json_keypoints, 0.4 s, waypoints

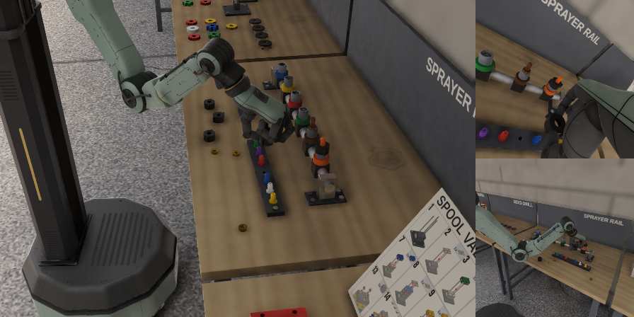R 601 -374 932, 0 0 -100, 96 -27 0, 16, tips 22 31 128, 23 80 130, 8 53 77, -14 51 67. Base. Camera 502 -1509 1685, 2 82 -58, 100 -3 -1
{"arm": {"points": [601.2, -374.1, 1051.8, 583.2, -369.4, 931.8, 618.0, -379.3, 931.7], "thumb": [22.3, 31.4, 128.5], "index": [23.0, 80.3, 130.4], "middle": [8.1, 53.1, 76.5], "ring": [-13.6, 51.0, 67.3]}, "base": [0.0, 0.0, 0.000]}

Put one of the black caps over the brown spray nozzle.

{"arm": {"points": [677.5, -322.1, 1073.1, 666.9, -320.6, 953.2, 687.7, -323.9, 953.1], "thumb": [22.7, 36.4, 126.7], "index": [24.2, 72.4, 127.7], "middle": [8.1, 53.1, 76.4], "ring": [-13.6, 51.0, 67.2]}, "base": [0.1, 0.0, 0.000]}
